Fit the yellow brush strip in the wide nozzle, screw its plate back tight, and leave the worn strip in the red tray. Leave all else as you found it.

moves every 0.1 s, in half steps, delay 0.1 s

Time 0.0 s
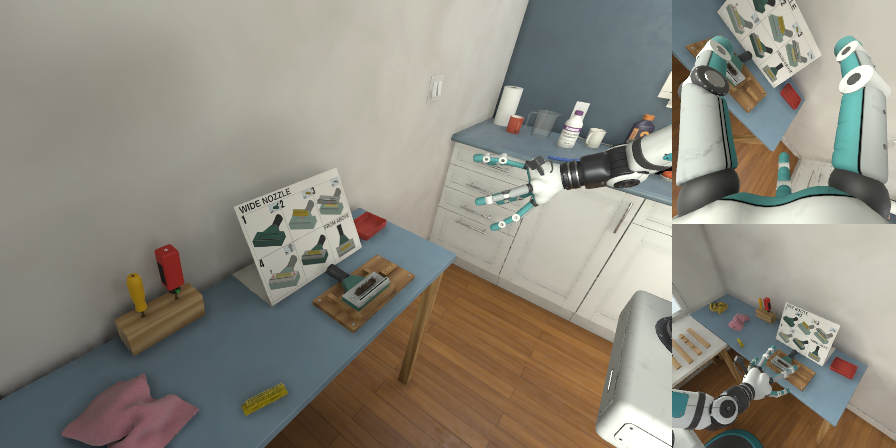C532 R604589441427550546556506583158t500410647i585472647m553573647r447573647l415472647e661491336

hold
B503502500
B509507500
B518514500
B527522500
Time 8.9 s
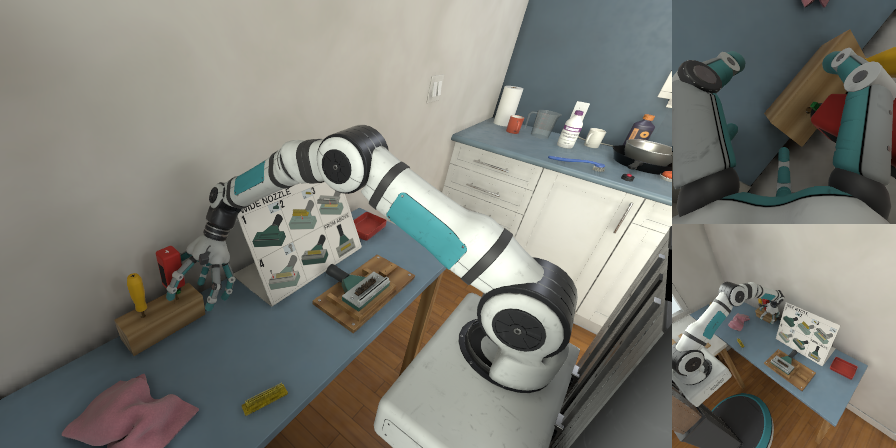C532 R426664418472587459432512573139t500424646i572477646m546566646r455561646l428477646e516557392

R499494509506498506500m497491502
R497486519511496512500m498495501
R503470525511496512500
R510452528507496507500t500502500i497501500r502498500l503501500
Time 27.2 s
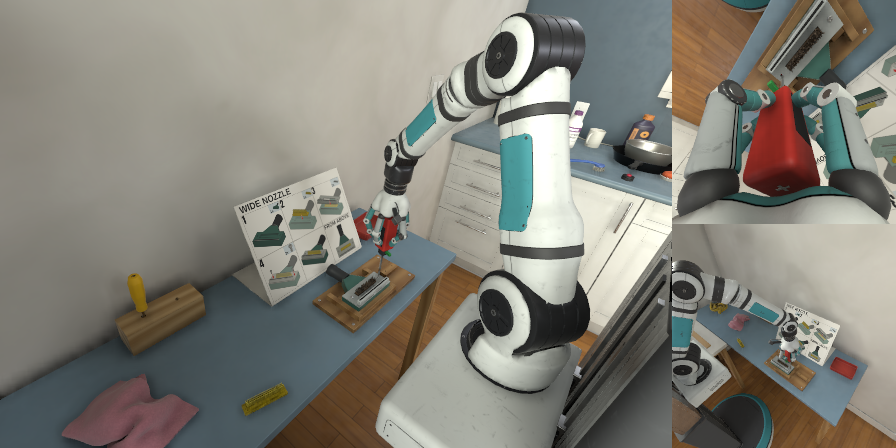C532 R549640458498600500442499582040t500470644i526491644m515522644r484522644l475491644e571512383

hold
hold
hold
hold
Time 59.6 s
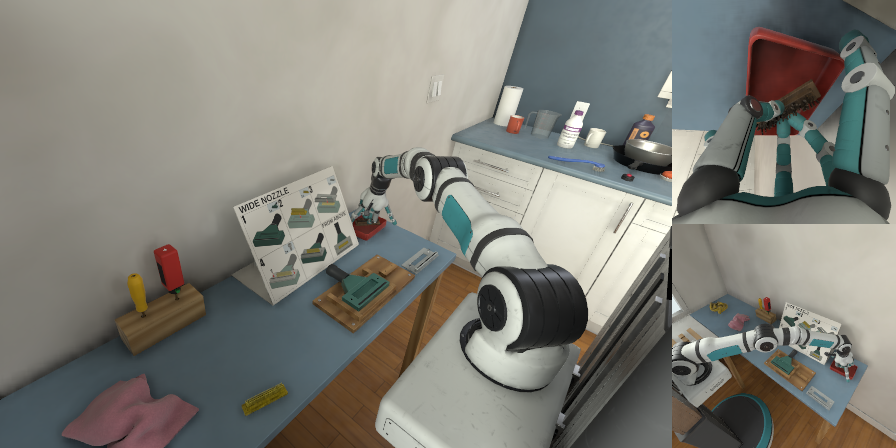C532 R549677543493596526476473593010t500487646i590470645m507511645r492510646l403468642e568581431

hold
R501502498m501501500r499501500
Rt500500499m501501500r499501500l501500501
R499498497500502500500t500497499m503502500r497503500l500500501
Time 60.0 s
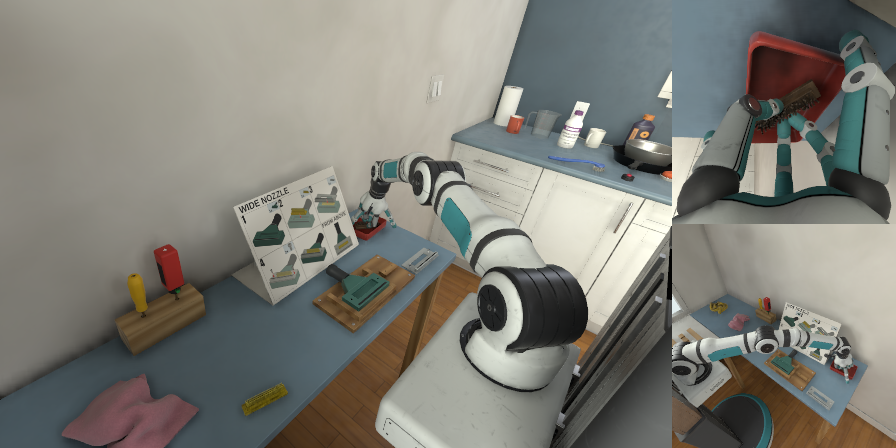C532 R549680543493596527476473593013t500485647i590470645m508512646r491512646l402468641e568583432

Rt500493499i508498496m504504500r496505500l495498497
Rt500494500i513496492l492497494
Ri513496492m502503501r498503501l491497493
R502494497t500499501i513496491
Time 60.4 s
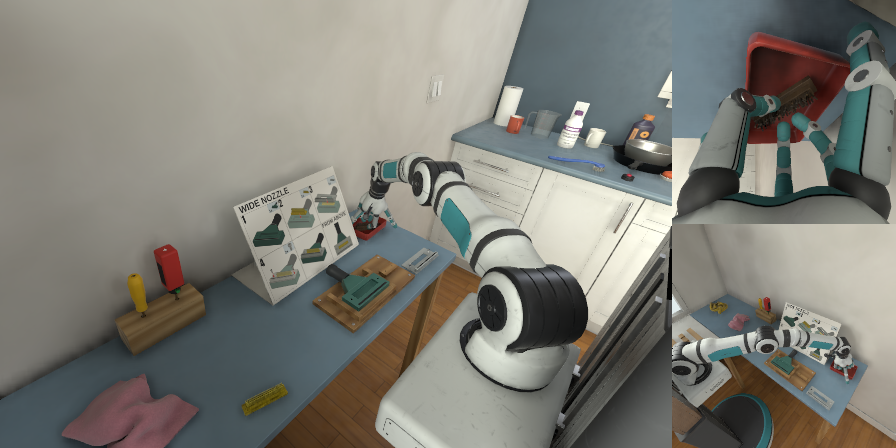C532 R549680543493596527477473593024t500479646i598468640m511515646r488516646l397466638e568584432

R507482500i510497493m501501501l495499496
R514468504i508498494
R523456508503500499500i505498495l496499497
R534452510506500502500i503499497l496499496
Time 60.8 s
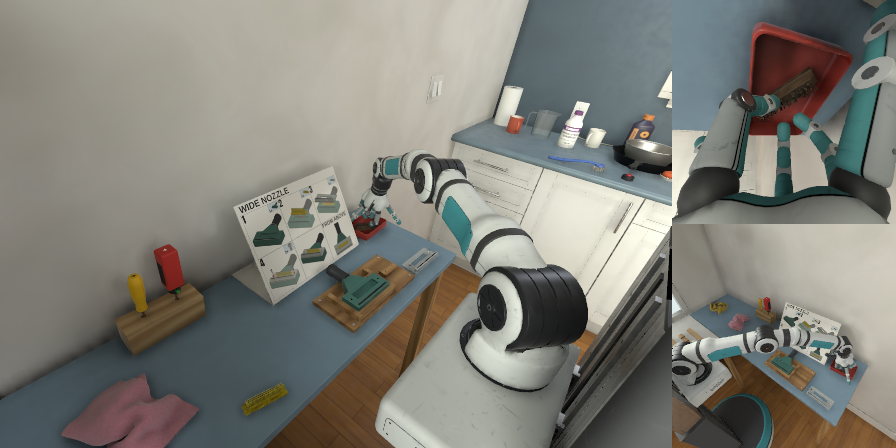C532 R551676544493596527477472593026t500478647i610464632m512516647r487517647l392465633e569582431

R546444506508498503500l496499496
R555444495507498500500
R561448472507498497500
R564458449505496496500
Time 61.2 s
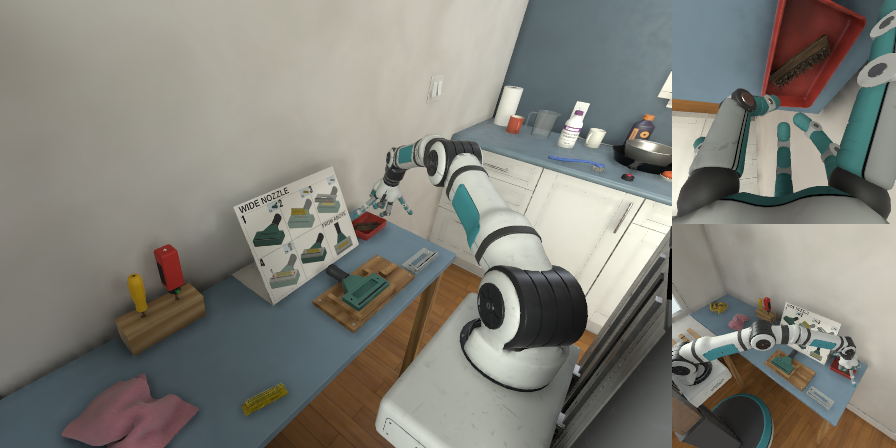C532 R561665545493595532476467591026t500479647i612463629m512516647r487517647l391465633e574571430

R561460428506494494500
R555464412504494493500
R532472399502492494500
R503482392498492496500
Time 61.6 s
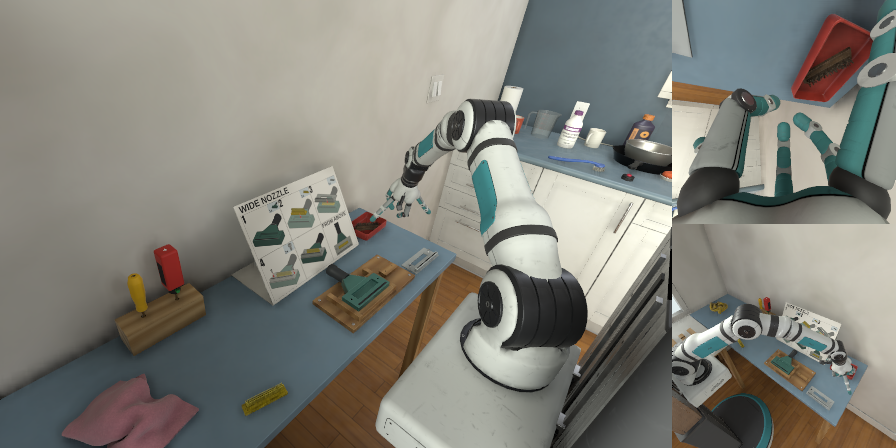C532 R573657529495593536471465589026t500479647i612463629m512516647r487517647l391465633e579547421

R478490390496490495500
R465494392495490497500
R461496391495490497500
R460498393495490497500
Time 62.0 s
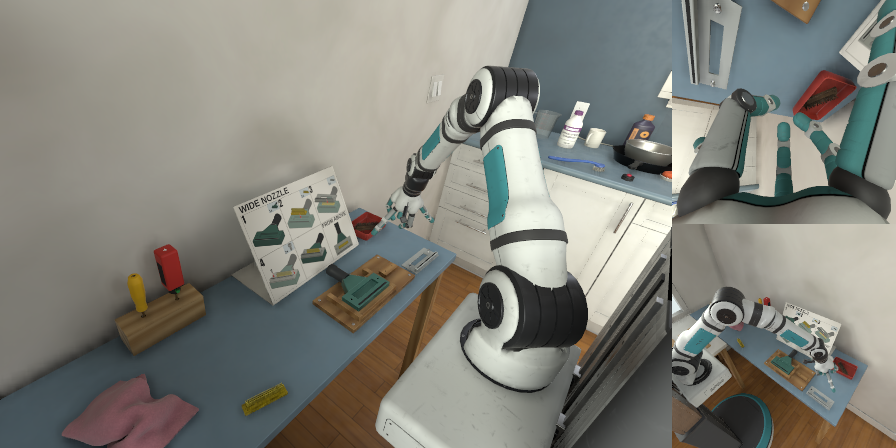C532 R569656506495594534464467587026t500479647i612463629m512516647r487517647l391465633e578531410

R457498394495490497500
R453498396494492498500
R451496399494492498500
R447496401493492500500
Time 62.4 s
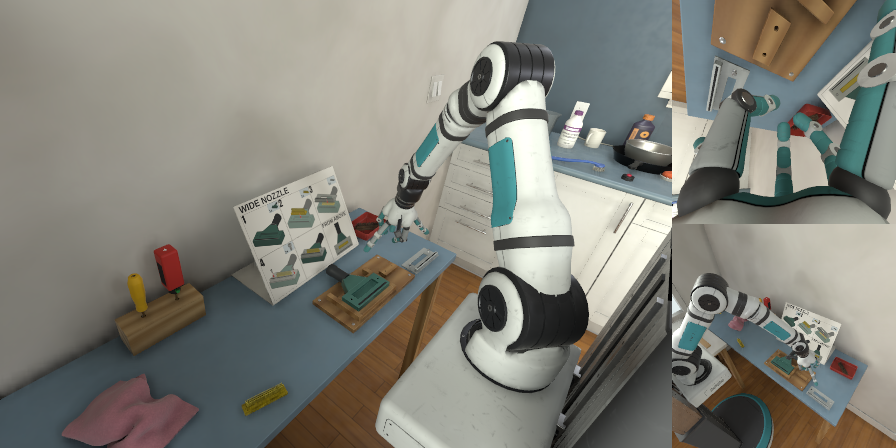C532 R559655484495595530457470585026t500479647i612463629m512516647r487517647l391465633e574521399

R440498404493492500500
R436498407494494501500
R434498410493494503500
R430498412493494503500
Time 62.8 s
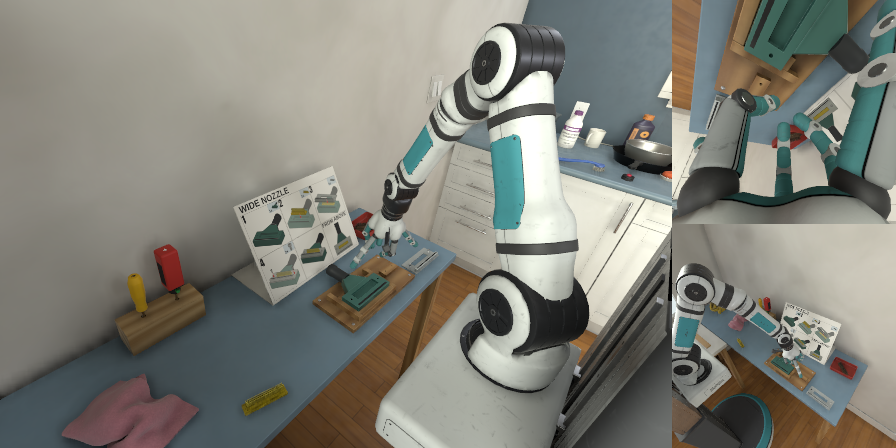C532 R546655464493596527453473584026t500479647i612463629m512516647r487517647l391465633e570515388

R429498414492494502500
R429498414492494502500
R429498414492494505500
R429500414492494505500
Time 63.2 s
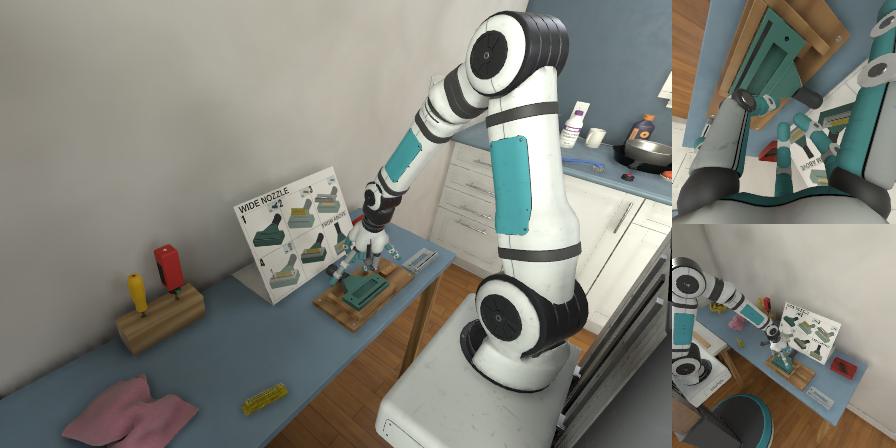C532 R531655445491597521450477583026t500479647i612463629m512516647r487517647l391465633e565511380

R429500414493494503500
R429500414493494503500
R429498414493496503500
R433498412493496503500
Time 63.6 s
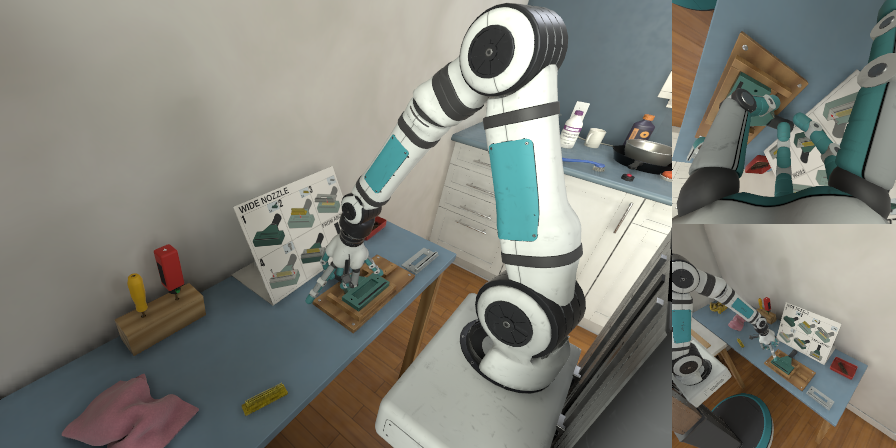C532 R516655427489598517447480582026t500479647i612463629m512516647r487517647l391465633e560510373

R435502408
R439504406496498502500
R443504404
R446504403
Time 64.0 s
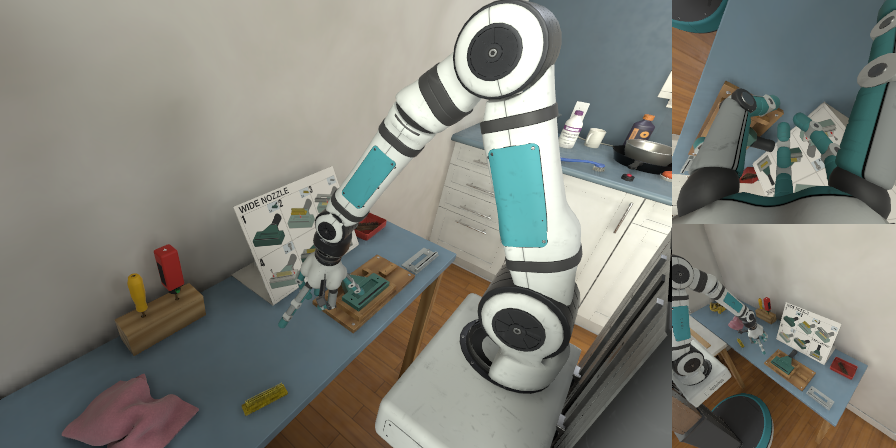C532 R502656407488598514445481582026t500479647i612463629m512516647r487517647l391465633e555509366

R447504401
R450506401500502500500
R450506401501502498500
R450506401
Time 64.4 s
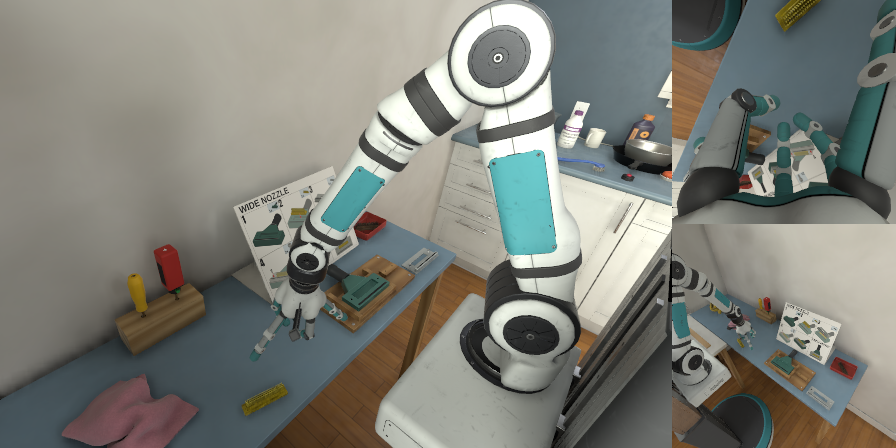C532 R491657386489598515446481582026t500479647i612463629m512516647r487517647l391465633e550509358

R452512405500502500500
R458520411500502500500
R466536431
R479552458
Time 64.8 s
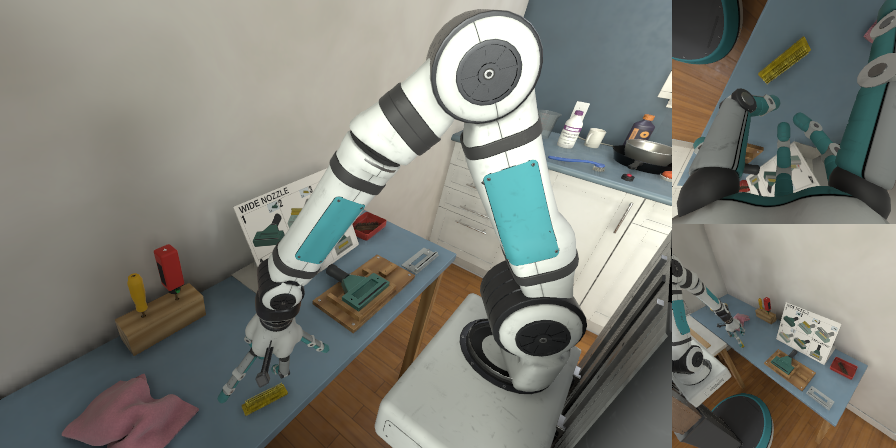C532 R481661366490598517447480582026t500479647i612463629m512516647r487517647l391465633e542512350

R493558481
R499552494
R501534498
R503514499
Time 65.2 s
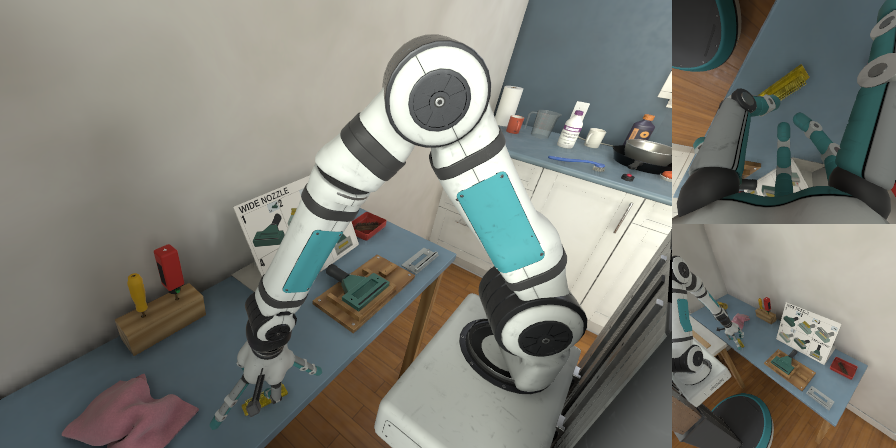C532 R479672362490598516447481582026t500479647i612463629m512516647r487517647l391465633e531519348

hold
hold
R502498501
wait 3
R503498502
R505498503
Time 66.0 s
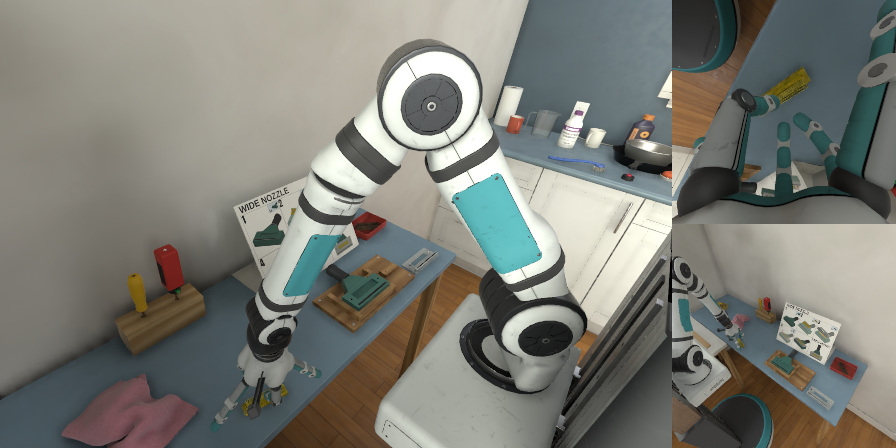C532 R479673362490598516447481582026t500479647i612463629m512516647r487517647l391465633e529520348

hold
hold
R502512501
R503526502
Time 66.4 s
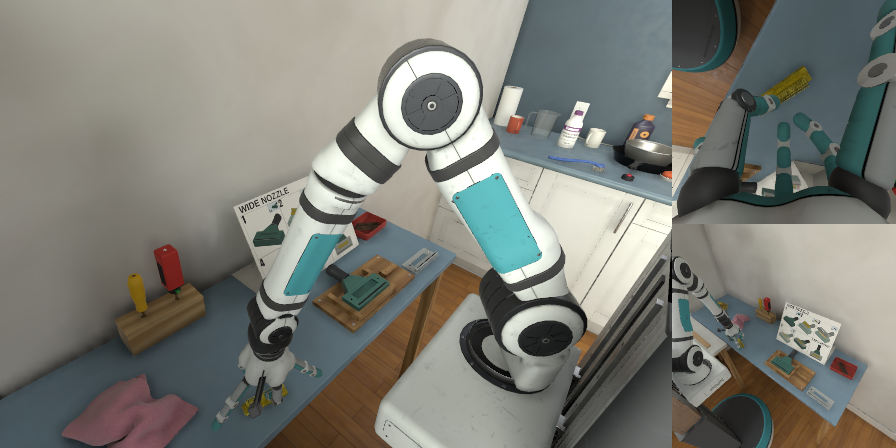C532 R479673362490598516447481582026t500479647i612463629m512516647r487517647l391465633e529520349

R503530502
R503524499t500502500m499499500r501499500l496498496
R503522499t500506500m497496500r503496500
R501518498
